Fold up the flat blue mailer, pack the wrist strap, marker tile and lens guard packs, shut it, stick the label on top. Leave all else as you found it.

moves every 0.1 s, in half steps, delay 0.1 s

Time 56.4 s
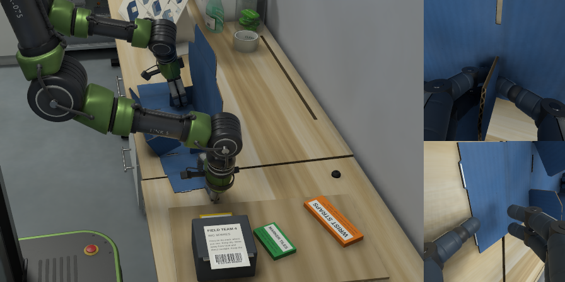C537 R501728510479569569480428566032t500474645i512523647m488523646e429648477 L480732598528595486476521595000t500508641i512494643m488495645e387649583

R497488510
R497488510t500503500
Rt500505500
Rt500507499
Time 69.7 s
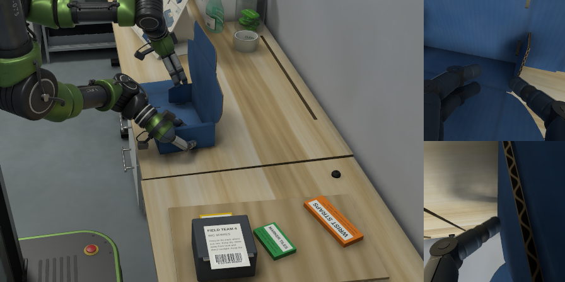C537 R491728543571564528467495594005t500501641i512522646m488523645e411649476 L480709594541590485475527593030t500525645i512477646m488477646e375649582

R502498499 L539466365454454508500
L543474360457448508500
L543486360461442508500
L545494358464436508500
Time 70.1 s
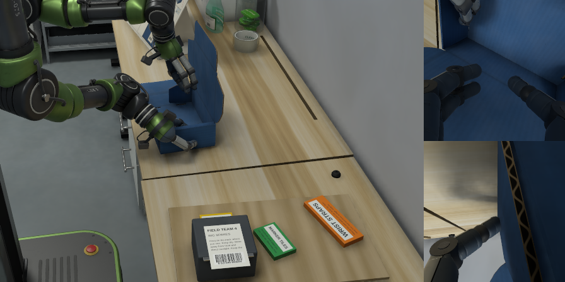C537 R492728543571564528467495594005t500501641i512522646m488523645e411649476 L486704574544586475453545576030t500524645i512477646m488477646e383649583

R497502500 L546504357467434509500
R497506500 L550512355470432509500
R497510500 L543520374474442508500
R499512498 L531530405482460505500
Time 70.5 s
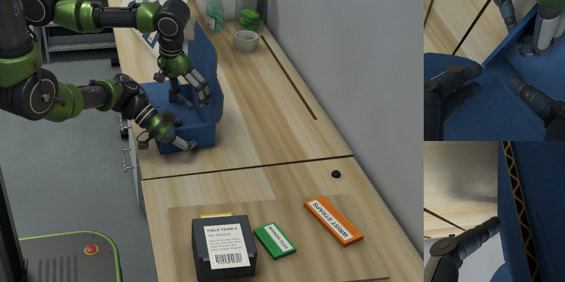C537 R491728543571564528467495594005t500501641i512522646m488522645e411649476 L494705552549584477430554547030t500524645i512477646m488477646e394649581

R497510500 L516528442488476504500
hold
hold
R498502501
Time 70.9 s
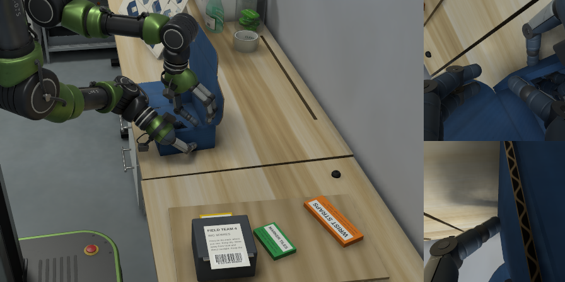C537 R491729542571564529467495594004t500501641i512522646m488522645e411649477 L497708543550584478423555533030t500524645i512477646m488477646e401648578

L500502500500500500500
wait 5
Rm500484493 L496498501
hold
hold
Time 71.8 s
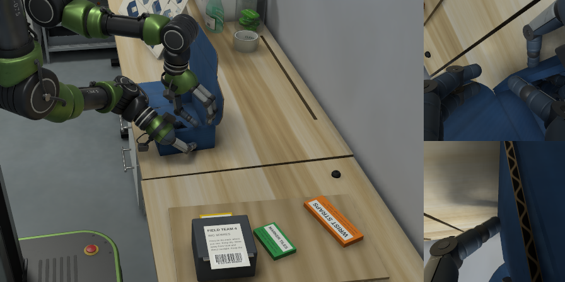C537 R491730542571564529467495594004t500501641i512522646m488522645e411649477 L497709543550584478423555533030t500524645i512477646m488477646e401648577

hold
L498500501
R500504500 L499504508
R500506500 L497512517
R498508501 L494524516500498500500
R498510501 L494534512
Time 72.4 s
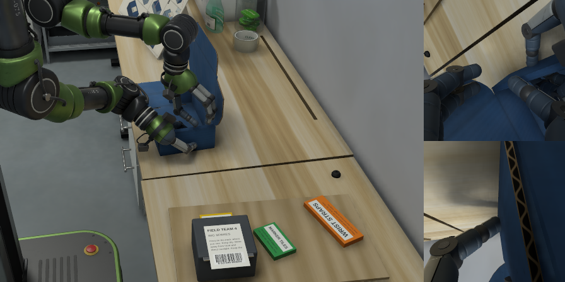C537 R491730542571564529467495594004t500501641i512522646m488522644e411649477 L496709544550584478423555533030t500524645i512477646m488477646e400648578

L495540506
L496546505
L500542503t500508503
Lt500513505
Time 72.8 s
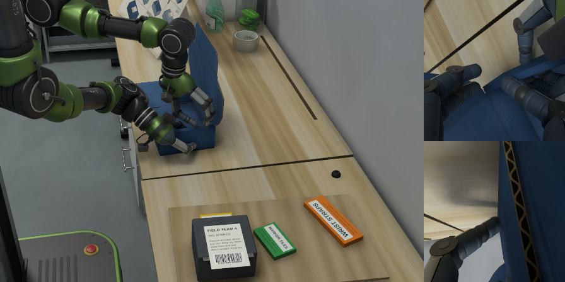C537 R491730542571564529467495594003t500501641i512521646m488522644e412649478 L495713545550584479423554533020t500514641i512477646m488477646e400648578

Lt500519508
Lt500523509
Ri500482494 Lt500527510
Lt500530510
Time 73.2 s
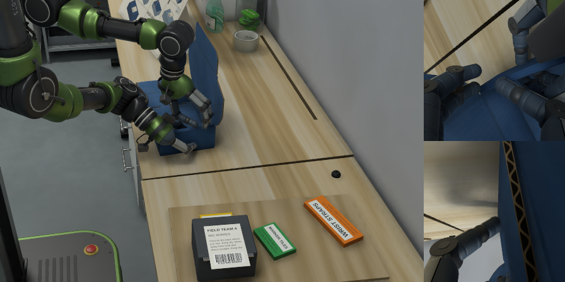C537 R491730542572564529467495594003t500501641i512521646m488521644e412649478 L494714545550584479423554533015t500509639i512477646m488477646e399648578

Lt500533510
Lt500535509
Lt500536509
Lt500537508
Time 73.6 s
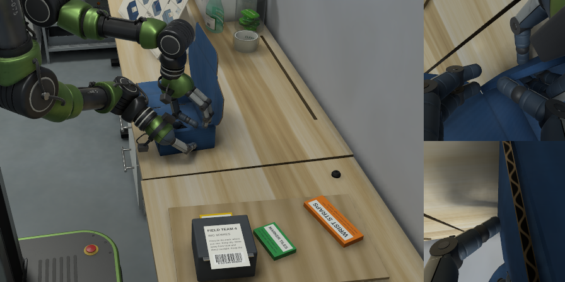C537 R491730542572564529467495594003t500501641i512521646m488521644e412649478 L495713545550584479423555533018t500512641i512477646m488477646e399648578

Lt500538507
R500510500493500500500 L506536501t500539506
R498510501489500498500 L504538502t500540506
R498512501485498496500 L503542505t500541506
R498512501485498496500 L503544505t500541506
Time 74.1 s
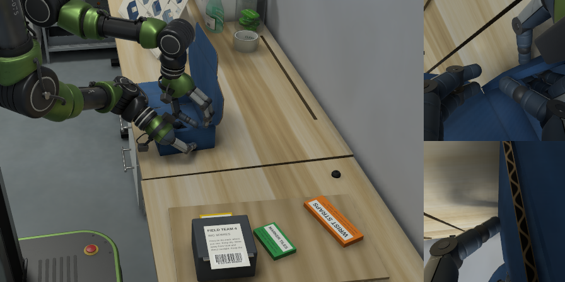C537 R491730542572564527467497594003t500501641i512521646m488521644e412649479 L495713545551584479423555533020t500514641i512477646m488477646e400648578

Lt500542505
Lt500543505
R500514500494500502500
hold
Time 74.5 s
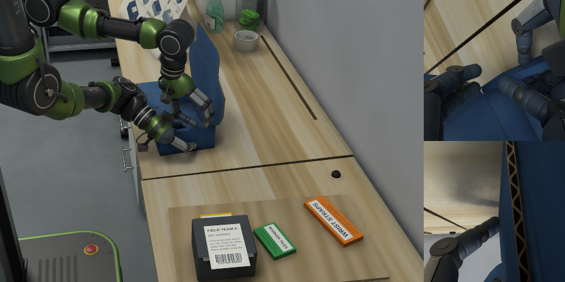C537 R491730543573563524467502594003t500501641i512521646m488521644e413649480 L495713545551584479423555533019t500514640i512477646m488477646e400648578

hold
hold
R500506500t500515491i500484495m500491498
R498500501t500505497i500494498m500497499
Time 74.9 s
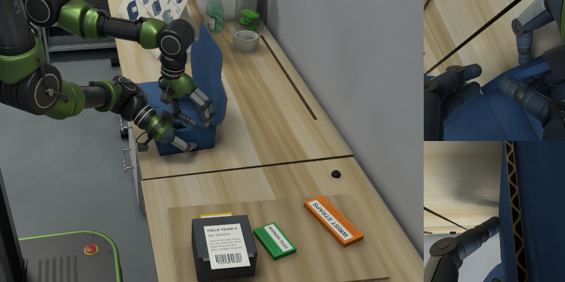C537 R491730543573564524467503594003t500501641i512521646m488521644e413649481 L495713545551584479423555533020t500514640i512477646m488477646e400648578

R497500510505498504500t500499500i500501500m500501500
R494500516513500505500t500498500i500502500m500502500
R495502518516500506500t500498500i500503500m500503500
Rt500500499i500503500m500504500
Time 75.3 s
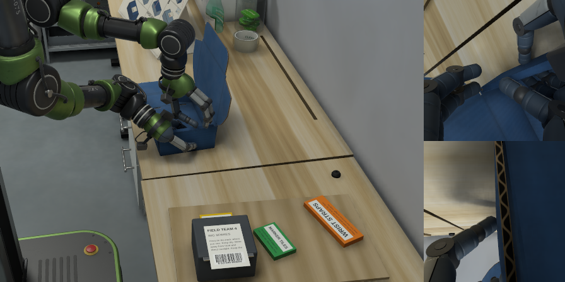C537 R490729544572564526467500594011t500495643i512523646m488522644e413649480 L495713545551584479423555533020t500514640i512477646m488477646e400648578

Ri500502500m500502500
Rt500505497m500498500
Rt500506496m500495499
Rt500508496m500494500
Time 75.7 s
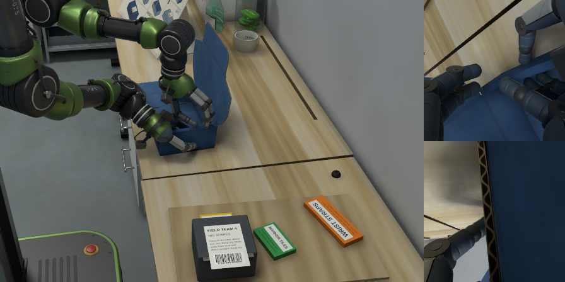C537 R490729544572564528467496594017t500491644i512527646m488523644e412649479 L495713545551584479423555533020t500514640i512477646m488477646e400648578

Rt500509496m500494500
Rm500494499
Rt500511495i500497500m500494499
Ri500495500
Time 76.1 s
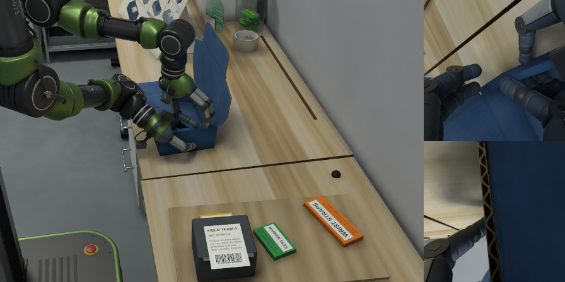C537 R490729544572564528467496594015t500491643i512526646m488520645e412649479 L495713545551584479423555533020t500514640i512477646m488477646e400648578

Rt500512495i500493500m500495499
Rt500513494
hold
Rt500513493m500496498
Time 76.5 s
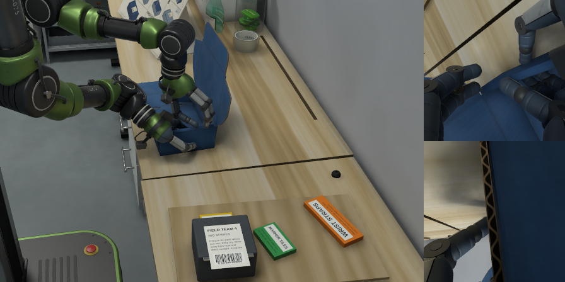C537 R490729544572564528467496594009t500492643i512520646m488518644e412649479 L495713545551584479423555533020t500514640i512477646m488477646e400648578

Rt500514493
hold
Rt500514493
Rt500515493
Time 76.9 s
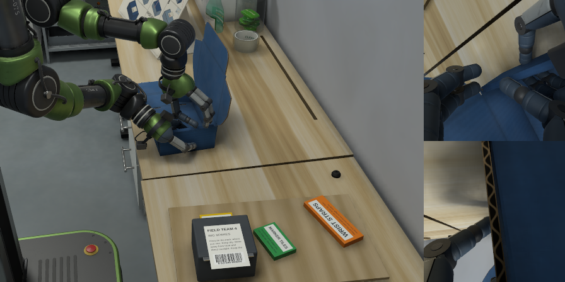C537 R490729544572564528467496594008t500493643i512519646m488517644e412649479 L495713545551584479423555533020t500514640i512477646m488477646e400648578

Rt500515492
Rt500515492
Rt500515492
Rt500516492
Rt500516491m500498499 L501542504
hold
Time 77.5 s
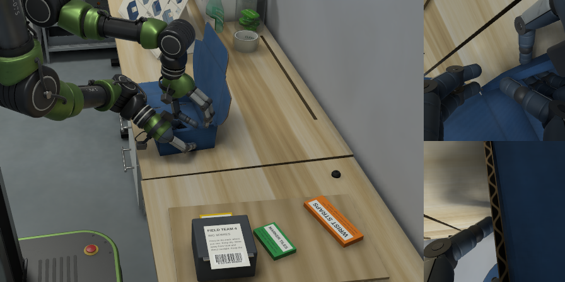C537 R490729544572564527467496594007t500494643i512519646m488517644e412649479 L495713545551584479423555533020t500514640i512477646m488477646e400648578

Rt500516491
hold
hold
Rt500516490
Rt500517490
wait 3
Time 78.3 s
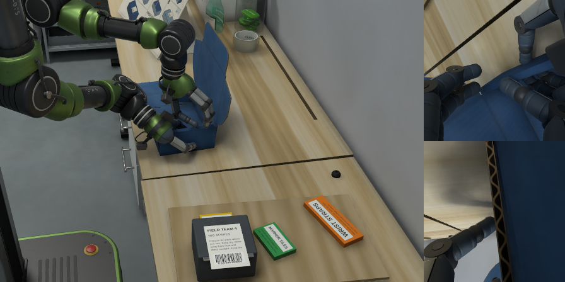C537 R490729544572564527467496594006t500495642i512519646m488517644e412649479 L495713545551584479423555533020t500514640i512477646m488477646e400648578

Rt500517490
hold
hold
Rm500498500
hold
Rt500518490
hold
hold
Rt500518489m500498499
hold
hold
hold
hold
hold
Rm500497499
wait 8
Rt500518488
hold
hold
hold
hold
hold
Rm500496499
hold
hold
L500542507
Rt500517489 L500540510
L498540511
L499540513
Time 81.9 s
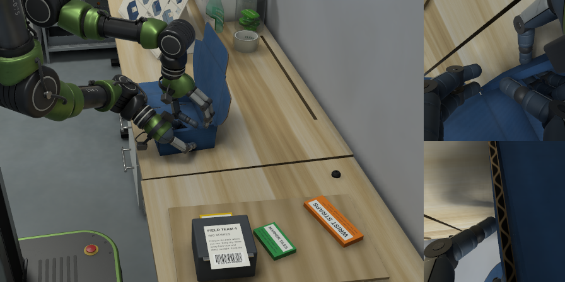C537 R491729544572564527467496594005t500496642i512519646m488518644e412649479 L495713545551584479423555533020t500514640i512477646m488477646e399648578

L498540514
hold
Rt500516490
Rt500515491i500499499m500494498 Lt500542506
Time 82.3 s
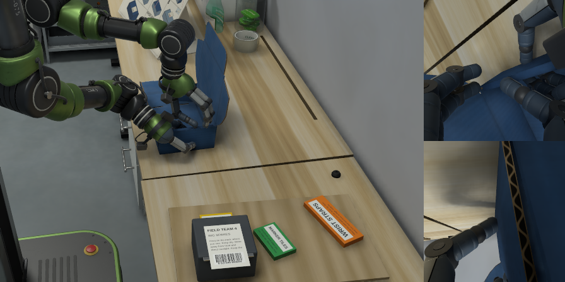C537 R490730544572564528467496594005t500498641i512520647m488519644e412649479 L495713546551584479423555533021t500515640i512477646m488477646e399648579

Ri500498499
Rt500514492m500493498
Ri500497499
Rt500513493m500492498
Rm500492497
Ri500496499
Rt500512493m500491497
hold
Rt500512494
Rt500511494i500496499m500491497
Rm500490496
Rt500511494
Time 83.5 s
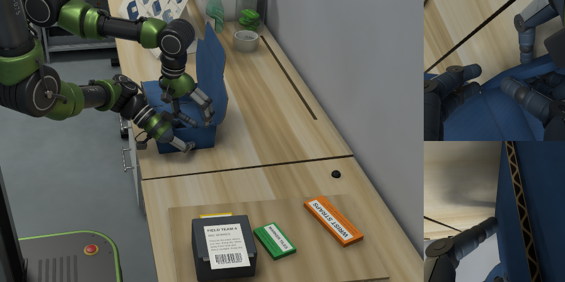C537 R490730544571564528467496594005t500497641i512519646m488518644e412649479 L495713547551583479423555532021t500515641i512477646m488477646e399648579

Ri500495498
Rt500510494
Rm500490495
Rm500489495
Rt500510495
Rt500509495
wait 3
Rm500489496
Rt500509496
hold
hold
Rt500509496
Rm500489495
Ri500496499
hold
Rt500509495
hold
Rt500502500m500496500
R503502500t500508497i500489497m500492499
R503502498t500517490i500482493m500485495 L497538507
R505506494t500521487i500480492m500482493
R507506493t500521487i500480492m500482493 L497540510
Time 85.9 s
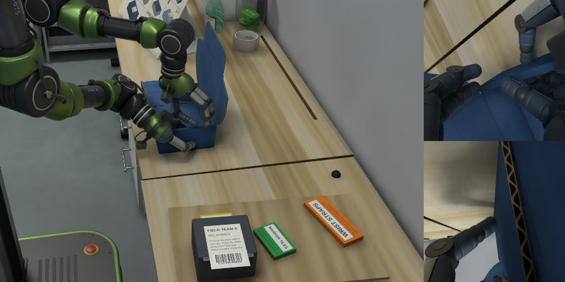C537 R490729545571564528467495594004t500497642i512517646m488517645e412649479 L495713547551583478423555532021t500515640i512477646m488477646e399648579

R506506491t500520488
Rt500519488i500479491m500481492
L497540510
R505506494498500501500
hold
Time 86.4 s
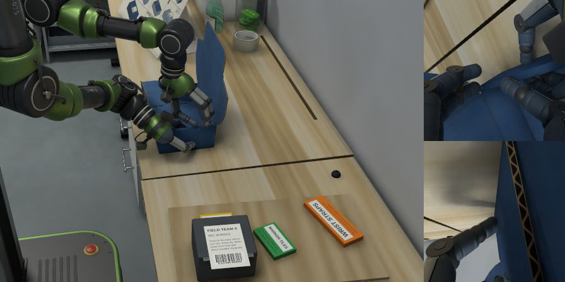C537 R490730544571564529466495594003t500498641i512518646m488518645e412649479 L495713547551583478423556532021t500515640i512477646m488477646e399648579

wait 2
R504504495 L502512503
R504502495 L505486497
R502500496 L505466497
R502500499 L496456501
R500498500 L486454508
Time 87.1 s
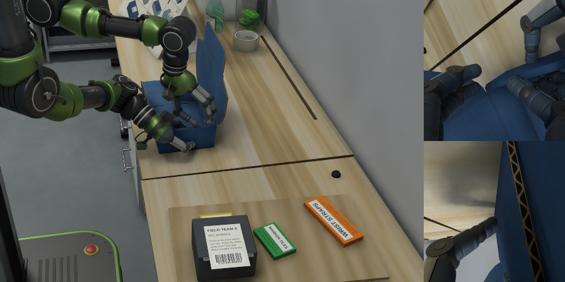C537 R490730544571564529466495594003t500498641i512518646m488518645e412650478 L496711546551583478423555532033t500527645i512477646m488477646e400648578

R500496497 L483456514502506499500t500514500
R506496484 L496460515499528496500t500480500
R515496462 L507474517500552493500t500472499
R532498434 L520486518499572491500t500476498
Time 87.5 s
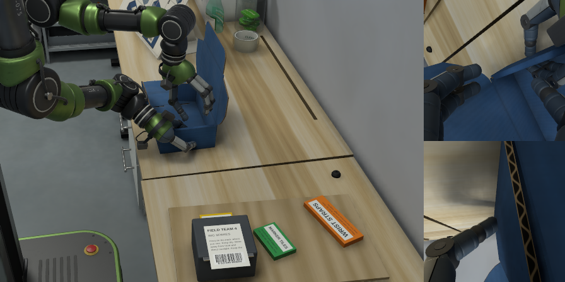C537 R491729544571565528466495594003t500497641i512518646m488517645e412650478 L495704548550584477424555535054t500549647i512477646m488477646e398649579

R545500407500502500500 L525490519499584488500
R554500389t500518489m500480491 L525494522499588488500t500495499
R556500382 L519494523501590487500
R557500379499504498500 L504496524500590486500
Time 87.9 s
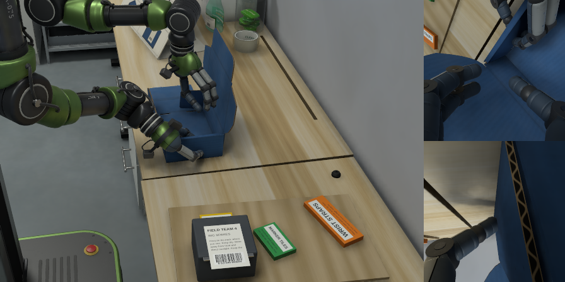C537 R497729532571565528467495594003t500497642i512518646m488517645e408649472 L498702550541581458446559561031t500525646i512477646m488477646e400648580

R556500378 L486498522498586487500
R557500379 L458502520490564490500
R554500382 L432506518482538495500
R548498398 L400512514474518501500
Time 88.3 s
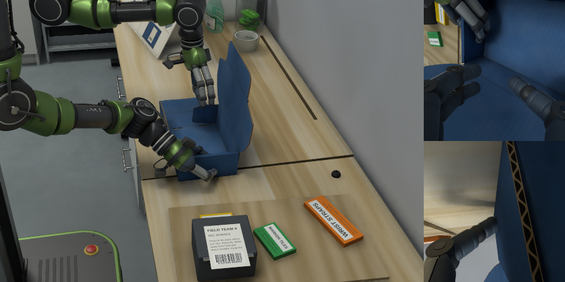C537 R506729514571565527468495595003t500497642i512518646m488517645e402649468 L497701553524578442481562576031t500525645i512477646m488477646e401648581

R536500416499504498500 L376516514471506504500
R524504447 L364528512468502503500
R513512469 L369542512470502502500
R505518487 L395552510473500500500
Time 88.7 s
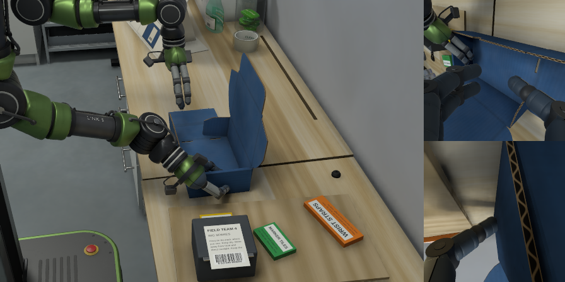C537 R512729500572565527469495595003t500497642i512518646m488517645e400649470 L481704555518569430486572568030t500525645i512477646m488477646e387649583

R501522494 L424556507477500499500
R499524496 L456542504
L478526501
R499522496t500519488m500482493
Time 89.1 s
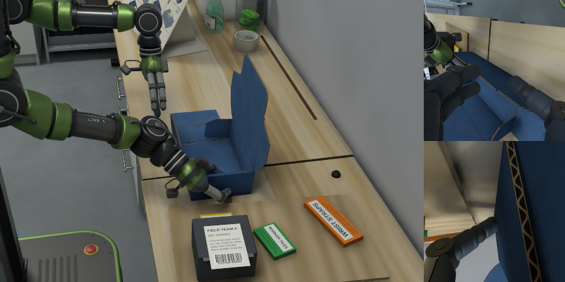C537 R513730499572564526469495595003t500498641i512517646m488517645e401649471 L467711557518560422487580558030t500525645i512477646m488477646e375649582

R498522497498500501500
hold
hold
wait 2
L504502499
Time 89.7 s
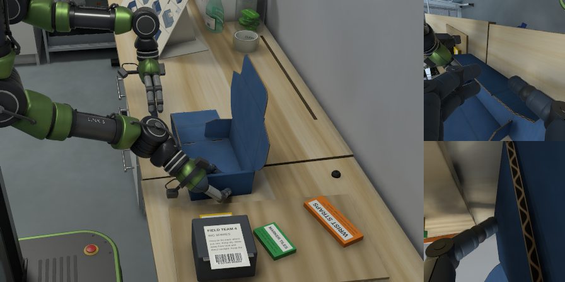C537 R513730499572564527469495595003t500498641i512518646m488517645e401649471 L466712557519559421487581557030t500525645i512477646m488477646e374649582

L506502498
hold
L506502498
hold
hold
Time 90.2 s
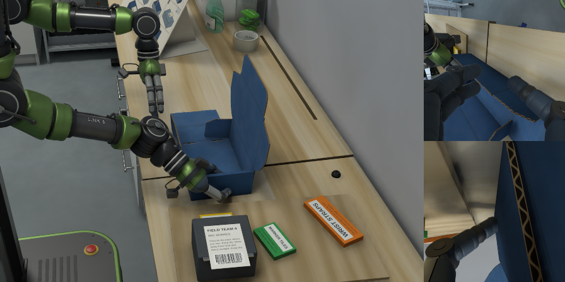C537 R513730499572564527469495595003t500498641i512518646m488517645e401649471 L466713557519559421487581557030t500525645i512477646m488477646e374649582

hold
L514512502
L525524504500502500500
L535534507
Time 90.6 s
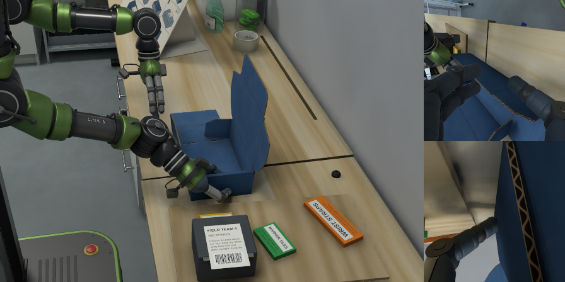C537 R513730499572564527469495595003t500498641i512518646m488517645e401649471 L467713557518559421487581557030t500525645i512477646m488477646e375649582

L539536510
L542526514
L548514520
L557504519
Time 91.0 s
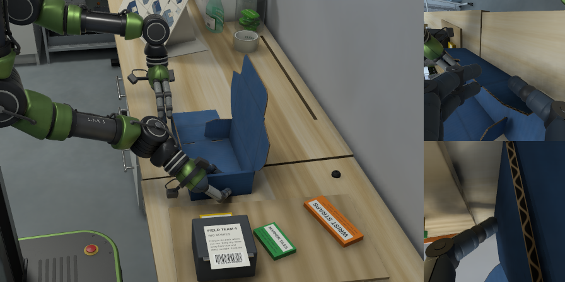C537 R513730499572564527469495595003t500498641i512518646m488517645e401649471 L472718558518558421487581557030t500525645i512477646m488477646e381649582

L565500513
L569498500
L571498487
L569498469503500500500
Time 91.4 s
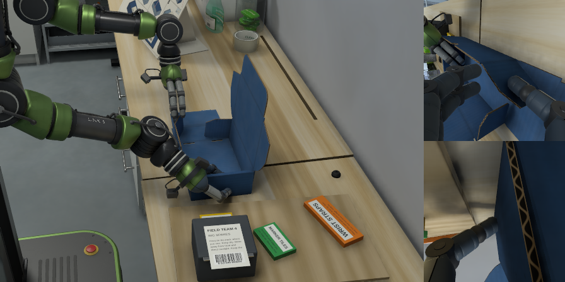C537 R513730499572564527469495595003t500498641i512518646m488517645e401649471 L481718560518558421487581557030t500524645i512477646m488477646e390649583

L563498453
L549498441508502501500
L536500433514500502500t500499500
L518500429517500503500
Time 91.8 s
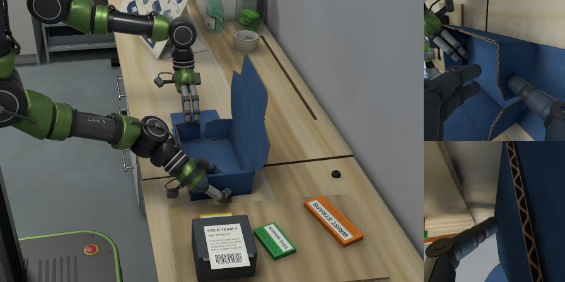C537 R513730499572564527469495595003t500498641i512518645m488517645e401649471 L490718554517560422487580559031t500525645i512477646m488477646e399648584

L505502428518500505500
L493502434517500503500
L484502443515500504500
L479502453512500504500
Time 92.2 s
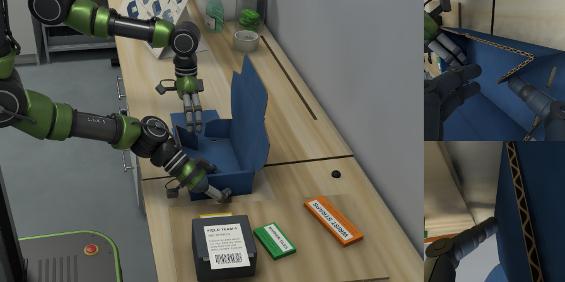C537 R513730499572564527469495595003t500498641i512518645m488517645e401649471 L491718544516568428486574566030t500524646i512477646m488477646e401648581

L477502465510500503500
L484502477507500503500
hold
L498502494t500499500
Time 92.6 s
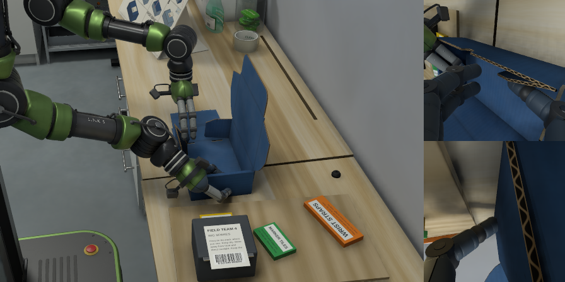C537 R513730499572564527469495595003t500498641i512518645m488517645e401649471 L488718538515572432485570570030t500524645i512477646m488477646e400648580

hold
hold
hold
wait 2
L500502497
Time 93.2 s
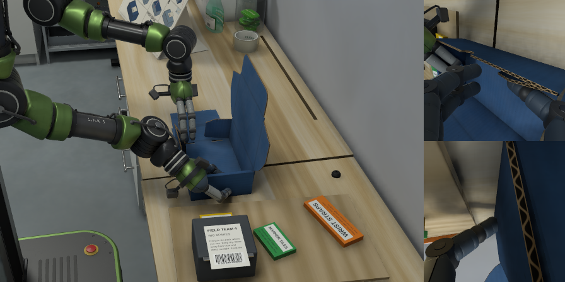C537 R513730499572564527469495595003t500498641i512518645m488517645e401649471 L487718538515572432485570570029t500523645i512477646m488477646e399648580

hold
Lt500501500
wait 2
L512480511
L523458525
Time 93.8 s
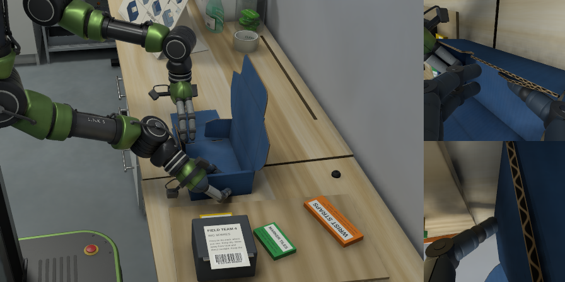C537 R513730499572564527469495595003t500498641i512518645m488517645e401649471 L487719538515572432485570570030t500524645i512477646m488477646e399648580

L534430555497500500500
L536418582
L535434615497500500500
L529464641497500500500
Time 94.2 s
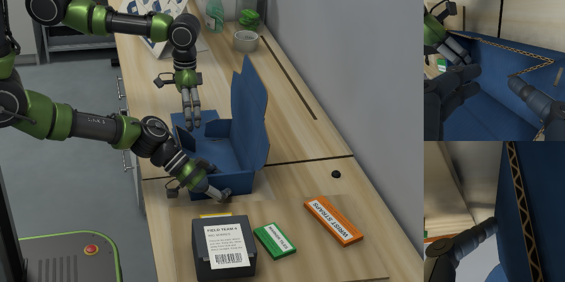C537 R513730499572564527469495595003t500498641i512518645m488517645e401649471 L491710544515571432485570570030t500524645i512477646m488477646e401648581

L521500659497500500500
L514524666497500500500
L504542666497500500500
L496556662
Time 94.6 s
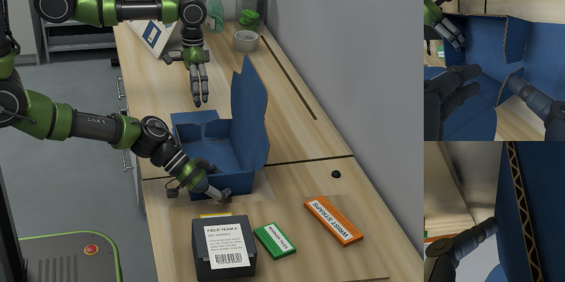C537 R513730499572564527469495595003t500498641i512518645m488517645e401649471 L495707566515570430485572568030t500524645i512477646m488477646e404648585

L487574644497500500500
L483586622
L485590576
L493582532
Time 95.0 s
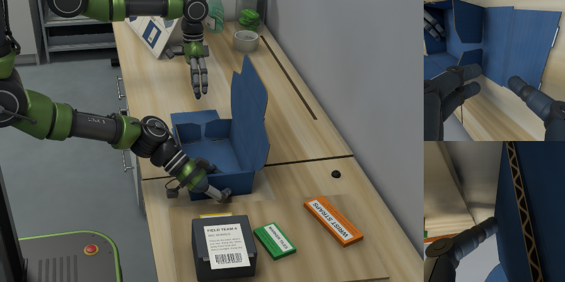C537 R513730499572564527469495595003t500498641i512518645m488517645e401649471 L493717589516568428485573567030t500524645i512477646m488477646e408646590

L500564497
L505544482
L506526471
L509512467
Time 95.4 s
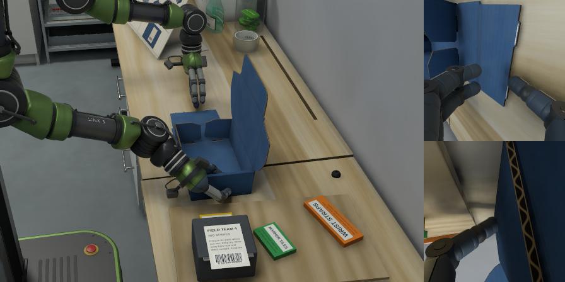C537 R513730499572564527469495595003t500498641i512518645m488517645e401649471 L493727593516568428486573567030t500524645i512477646m488477646e412645593

L509504467
L506500474
L505498479
L505498482
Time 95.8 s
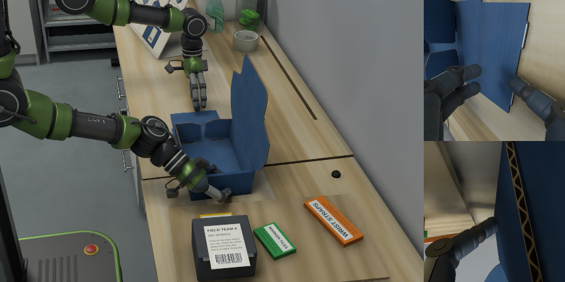C537 R513730499572564527469495595003t500498641i512517645m488517645e401649471 L493728590516569429485572567031t500525645i512477646m488477646e412645592

L503494483
L503488483t500496500
L503480483t500494500
L505472482t500492500
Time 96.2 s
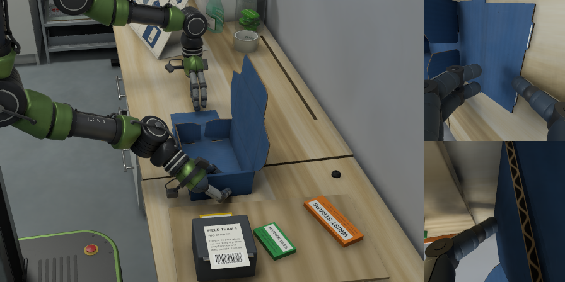C537 R513730499572564527469495595003t500498641i512517645m488517644e401649471 L494727589516570430485572568036t500530646i512477646m488477646e411646591

L507466478t500489499
L506464474t500487498
L506472474t500484497
Lt500483497
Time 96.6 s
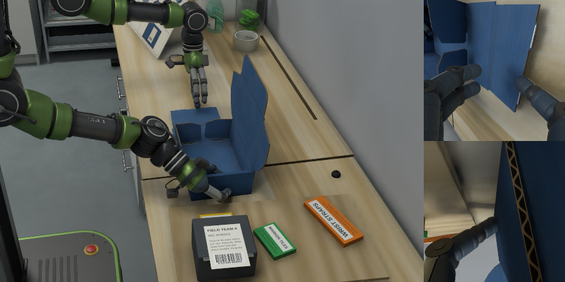C537 R513730499572564526469495595003t500497641i512517645m488517644e401649471 L494722588516570430485571568039t500533647i512477646m488477646e409646590

Lt500483496
L502502482493500500500t500484497
L502504482t500487497
Lt500491499
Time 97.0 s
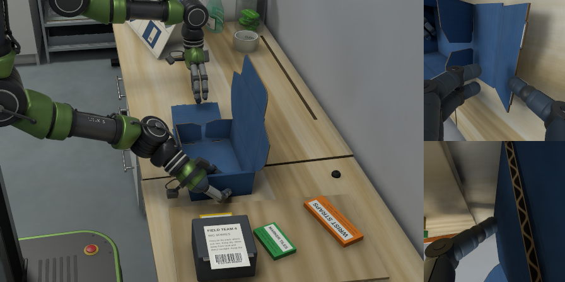C537 R513730499572564526470495595003t500497641i512517645m488517644e401649471 L494720588516570431485571569028t500522644i512477646m488477646e409646590

Lt500497500
Lt500502502
L502500479t500507504
L505490472t500510505
